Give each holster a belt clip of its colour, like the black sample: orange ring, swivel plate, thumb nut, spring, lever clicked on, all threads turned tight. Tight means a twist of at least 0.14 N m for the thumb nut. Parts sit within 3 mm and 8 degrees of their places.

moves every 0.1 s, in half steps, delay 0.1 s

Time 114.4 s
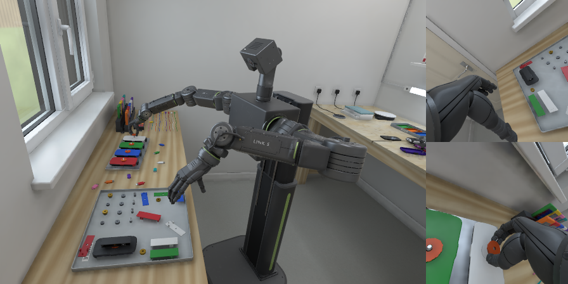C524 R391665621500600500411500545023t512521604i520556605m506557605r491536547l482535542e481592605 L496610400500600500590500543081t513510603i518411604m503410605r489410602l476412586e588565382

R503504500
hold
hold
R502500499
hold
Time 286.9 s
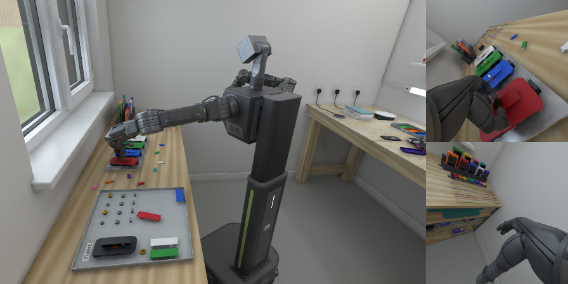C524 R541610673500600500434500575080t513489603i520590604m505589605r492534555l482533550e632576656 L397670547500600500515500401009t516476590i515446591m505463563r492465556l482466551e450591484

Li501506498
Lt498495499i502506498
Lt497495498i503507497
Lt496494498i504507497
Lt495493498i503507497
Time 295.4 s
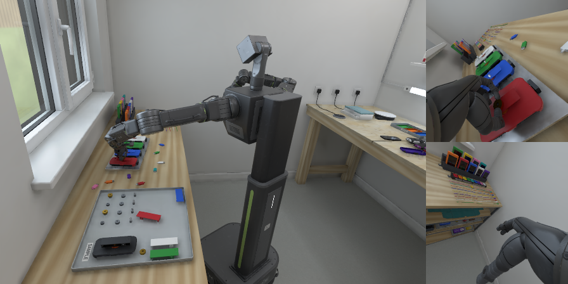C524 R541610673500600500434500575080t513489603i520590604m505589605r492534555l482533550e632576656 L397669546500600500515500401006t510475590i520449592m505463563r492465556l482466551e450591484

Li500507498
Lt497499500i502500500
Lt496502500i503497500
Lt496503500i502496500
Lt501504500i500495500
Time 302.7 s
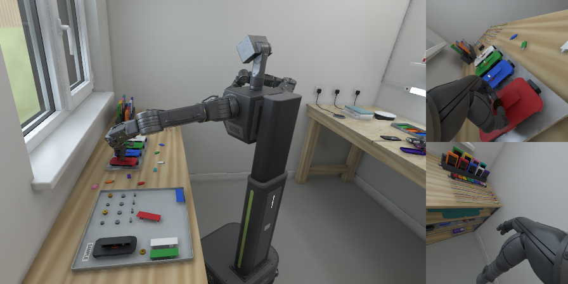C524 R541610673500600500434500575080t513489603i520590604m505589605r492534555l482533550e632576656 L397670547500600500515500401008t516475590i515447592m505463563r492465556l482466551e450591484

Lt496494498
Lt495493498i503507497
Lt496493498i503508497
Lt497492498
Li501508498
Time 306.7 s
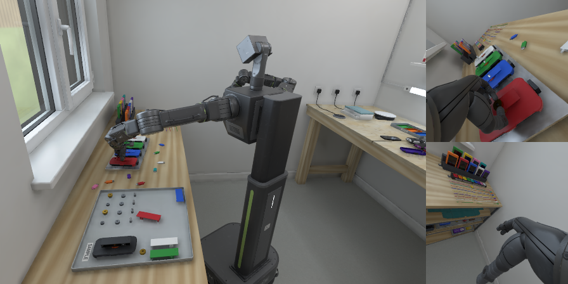C524 R541610673500600500434500575080t513489603i520590604m505589605r492534555l482533550e632576656 L397670547500600500515500401008t515476591i515447592m505463563r492465556l482466551e450591484

Lt496493498i503507497
Lt496493498i503507497
Lt497492498i502507497
Li501507498
Lt497498500i503501500
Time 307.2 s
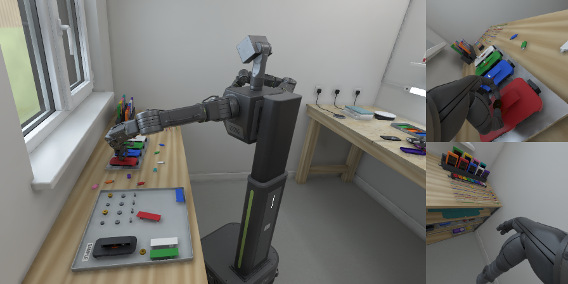C524 R541610673500600500434500575080t513489603i520590604m505589605r492534555l482533550e632576656 L397670546500600500515500401005t508474591i522450592m505463563r492465556l482466551e450591484

Lt496501500i503498500
Lt496503500i503496500
Lt499503500i501496500
Lt505503500i496495500
Lt510503500i491495500
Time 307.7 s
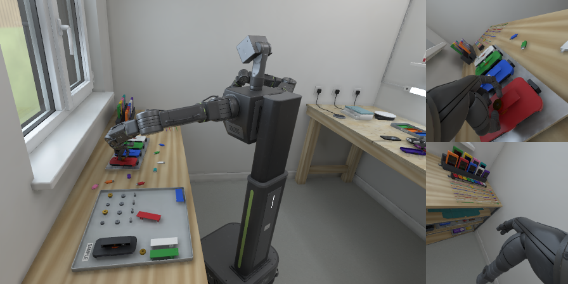C524 R541610673500600500434500575080t513489603i520590604m505589605r492534555l482533550e632576656 L397670547500600500515500401008t503475591i526447592m505463563r492465556l482466551e450591484

Lt511503500i489497500
Lt508501500i493500500
Lt504497499i497504499
Lt501494498i500508498
Lt500493498i501508498
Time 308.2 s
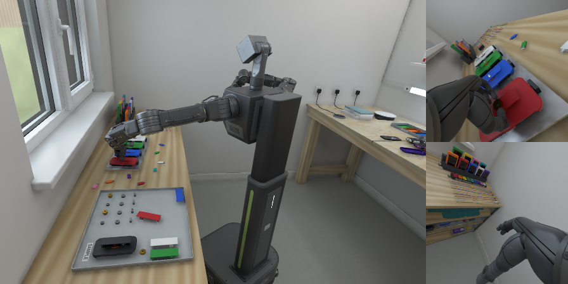C524 R541610673500600500434500575080t513489603i520590604m505589605r492534555l482533550e632576656 L397670547500600500515500401012t516478591i515444592m505463563r492465556l482466551e450591484

Lt498495499
hold
Lt497495498i502506498
Lt497494498i504506498
Lt496494498
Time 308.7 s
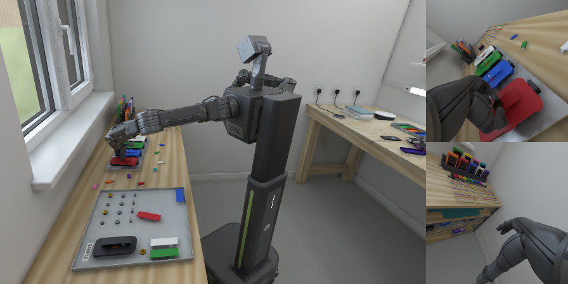C524 R541610673500600500434500575080t513489603i520590604m505589605r492534555l482533550e632576656 L397670547500600500515500401008t515475591i515447592m505463563r492465556l482466551e450591484

Lt496493498i503506498
Lt496493498i502507498
Lt498492498i502507498
Lt499492498
Lt497500500i503499500
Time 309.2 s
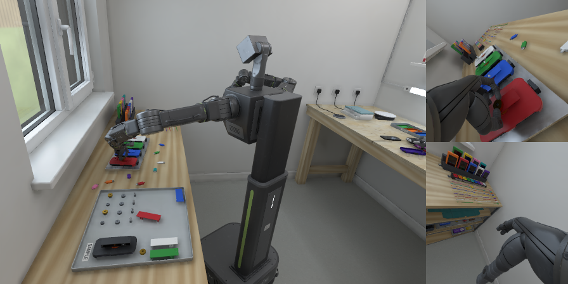C524 R541610673500600500434500575080t513489603i520590604m505589605r492534555l482533550e632576656 L397670546500600500515500401005t507474591i523450592m505463563r492465556l482466551e450591484

Lt496503500i503496500
hold
Lt502504500i498495500
Lt508503500i493495500
Lt512503500i489496500
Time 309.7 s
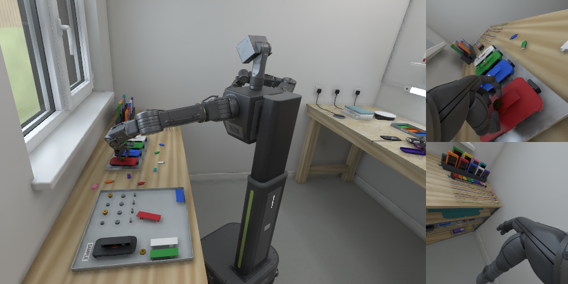C524 R541610673500600500434500575080t513489603i520590604m505589605r492534555l482533550e632576656 L397670547500600500515500401009t504476590i526447592m505463563r492465556l482466551e450591484

Lt510501500
Lt506499499i496502499
Lt501495499i499507499
Lt500493498i501509498
Lt499494499
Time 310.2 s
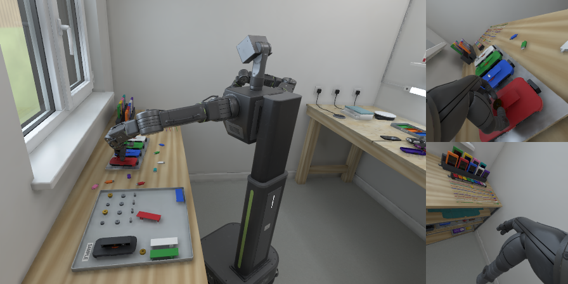C524 R541610673500600500434500575080t513489603i520590604m505589605r492534555l482533550e632576656 L397670547500600500515500401010t516477590i515446591m505463563r492465556l482466551e450591484

Lt498495499
Lt497495499
Lt496495498i502506498
Lt496494498i504506498
Lt496494498i504507497
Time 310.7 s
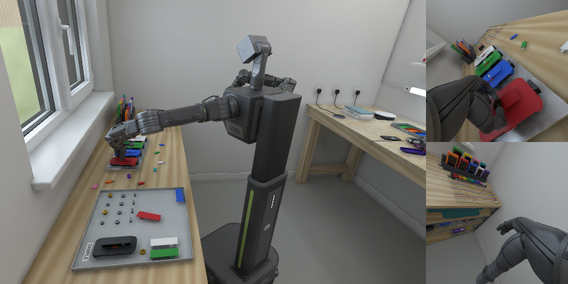C524 R541610673500600500434500575080t513489603i520590604m505589605r492534555l482533550e632576656 L397670547500600500515500401007t514475590i516447592m505463563r492465556l482466551e450591484

Lt496493498i503507497
Lt497492498i501507497
Li500507498
Lt497499500i502501500
Lt496502500i503497500
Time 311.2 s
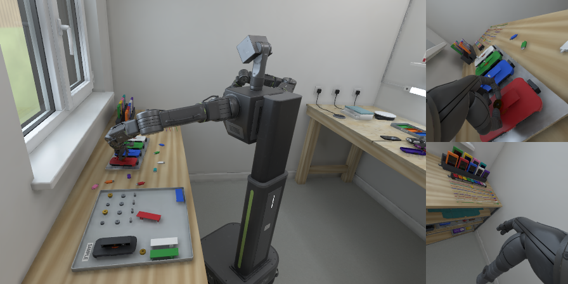C524 R541610673500600500434500575080t513489603i520590604m505589605r492534555l482533550e632576656 L397670546500600500515500401004t507473590i523450592m505463563r492465556l482466551e450591484

Lt496503500i503496500
Lt500503500i501495500
Lt506503500i495495500
Lt511503500i490496500
Lt511503500i490497500
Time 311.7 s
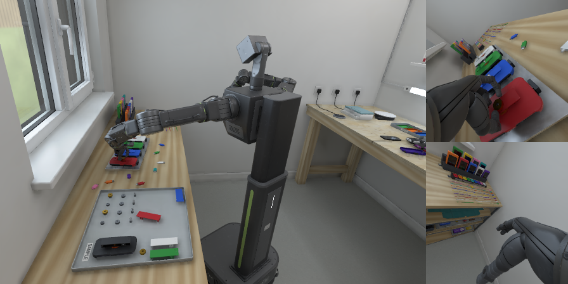C524 R541610673500600500434500575080t513489603i520590604m505589605r492534555l482533550e632576656 L397670547500600500515500401010t505476590i524445592m505463563r492465556l482466551e450591484

Lt507500500i494501500
Lt503497500i498505499
Lt501493499i501509498
Lt499493499i501508498
hold
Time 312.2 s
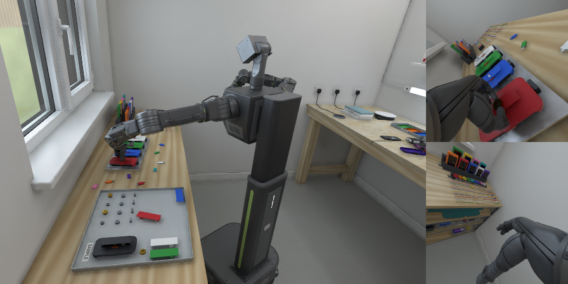C524 R541610673500600500434500575080t513489603i520590604m505589605r492534555l482533550e632576656 L397670547500600500515500401008t516476590i515447591m505463563r492465556l482466551e450591484

Lt498495498
Lt497495498i502506498
Lt496495498i504506497
Lt495494498i504507497
Lt496493498i504507497
Lt497493499i502507498
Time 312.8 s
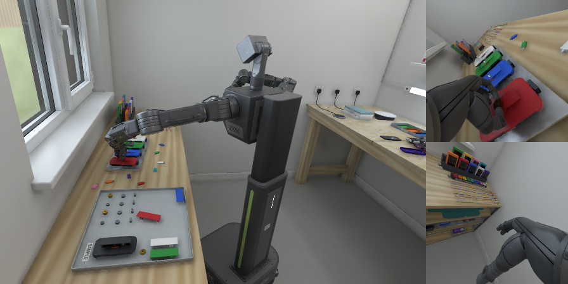C524 R541610673500600500434500575080t513489603i520590604m505589605r492534555l482533550e632576656 L397670547500600500515500401007t512475590i519448592m505463563r492465556l482466551e450591484

Lt498492499i501507498
Lt497498500i502501500
Lt496501500i502499500
Lt496503500i503496500
Lt498503500i502496500
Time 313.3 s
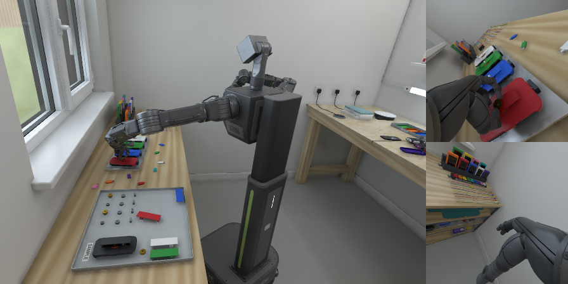C524 R541610673500600500434500575080t513489603i520590604m505589605r492534555l482533550e632576656 L397670546500600500515500401004t506473590i524450592m505463563r492465556l482466551e450591484

Lt503504500i497495500
Lt509504500i492495500
Lt512503500i489496500
Lt509501500i492499500
Lt505498499i497504499
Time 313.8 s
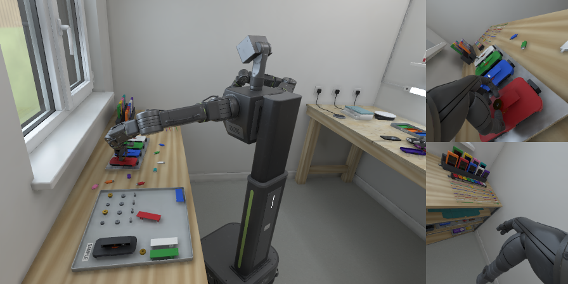C524 R541610673500600500434500575080t513489603i520590604m505589605r492534555l482533550e632576656 L397670547500600500515500401013t512478590i518443592m505463563r492465556l482466551e450591484

Lt501494499i500508499
Lt500493499i501509498
Lt499494499
L502500499t498495499
Lt497495498i502506497
Lt496495498i503506497
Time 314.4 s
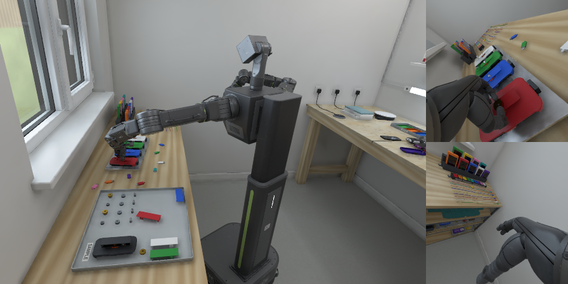C524 R541610673500600500434500575080t513489603i520590604m505589605r492534555l482533550e632576656 L397670547500600500515500401008t516475590i515447592m505463563r492465556l482466551e450591484

Lt496494498i504507497
Lt496493499i504507498
Lt496493499i503508498
Lt497492499
hold
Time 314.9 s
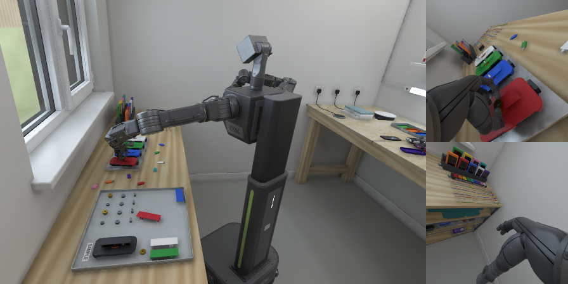C524 R541610673500600500434500575080t513489603i520590604m505589605r492534555l482533550e632576656 L397670546500600500515500401006t509474590i522449592m505463563r492465556l482466551e450591484

Lt497500500i502500499
Lt496503500i503497499
Li503496499
Lt501504500i500495500
Lt507503500i494495500
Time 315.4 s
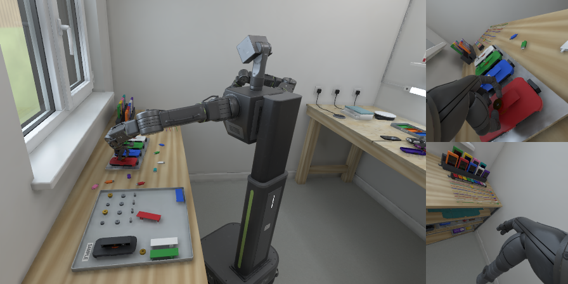C524 R541610673500600500434500575080t513489603i520590604m505589605r492534555l482533550e632576656 L397670547500600500515500401007t503475590i526448591m505463563r492465556l482466551e450591484

Lt511503500i489496500
Lt510502500i490497500
Lt507499500i495502500
Lt503496499i499506499
Lt501493499i501509499
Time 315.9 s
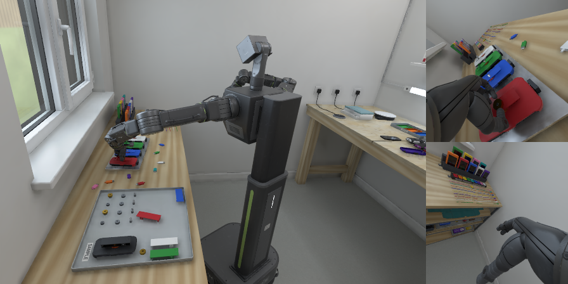C524 R541610673500600500434500575080t513489603i520590604m505589605r492534555l482533550e632576656 L397670547500600500515500401013t516478590i515443591m505463563r492465556l482466551e450591484

Lt498494499
Li501506498
Lt497495498i502506497
Lt497495498i503506497
Lt496494498i504507497
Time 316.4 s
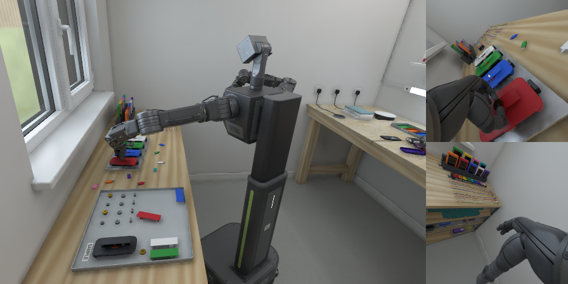C524 R541610673500600500434500575080t513489603i520590604m505589605r492534555l482533550e632576656 L397670547500600500515500401008t515475590i515447592m505463563r492465556l482466551e450591484

Lt495493498
Li503507497
Lt497492498i501507497
Li500507498
Lt497499500i502501500
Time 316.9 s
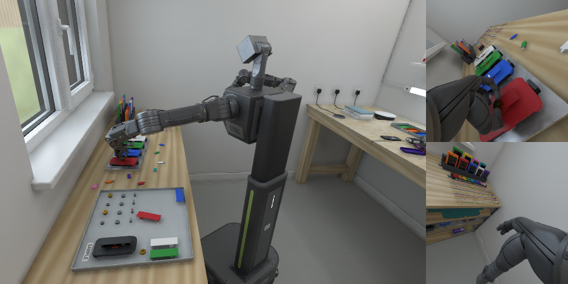C524 R541610673500600500434500575080t513489603i520590604m505589605r492534555l482533550e632576656 L397670546500600500515500401005t509474590i522449592m505463563r492465556l482466551e450591484

Lt496502500i503498500
Lt495503500i503496500
Lt498503500i501496500
Lt504503500i496495500
Lt510503500i491495500
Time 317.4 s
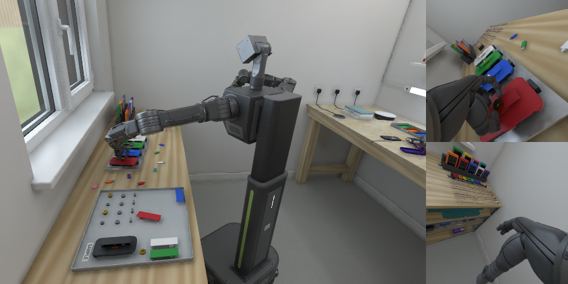C524 R541610673500600500434500575080t513489603i520590604m505589605r492534555l482533550e632576656 L397670547500600500515500401008t503475590i526447592m505463563r492465556l482466551e450591484

Lt512503500i490497500
Lt508501500i493500500
Lt504497499i497504499
Lt501494499i500508499
Lt500493499i501509498
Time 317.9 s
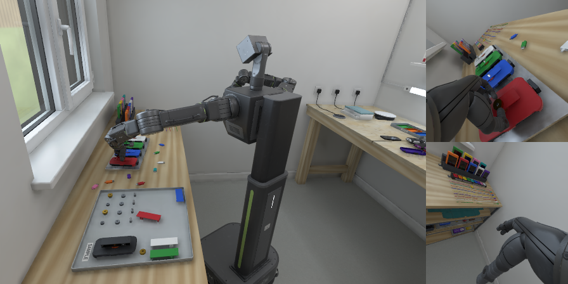C524 R541610673500600500434500575080t513489603i520590604m505589605r492534555l482533550e632576656 L397670547500600500515500401012t516478590i515444592m505463563r492465556l482466551e450591484

Lt498495499
Li502506498
Lt497495498
Lt496494498i503507497
Lt496493498i504507497
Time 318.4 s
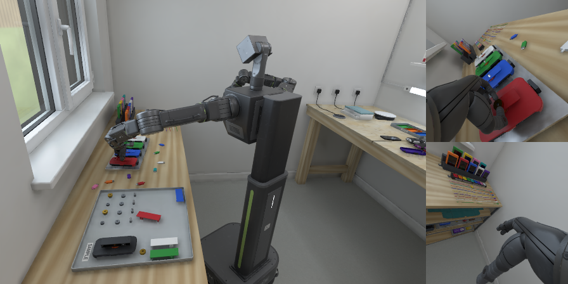C524 R541610673500600500434500575080t513489603i520590604m505589605r492534555l482533550e632576656 L397670547500600500515500401008t515475590i516447592m505463563r492465556l482466551e450591484

Lt496493498i504508497
Lt497492498
Lt498492499i500507498
Li499507498
Lt497501501i503500500
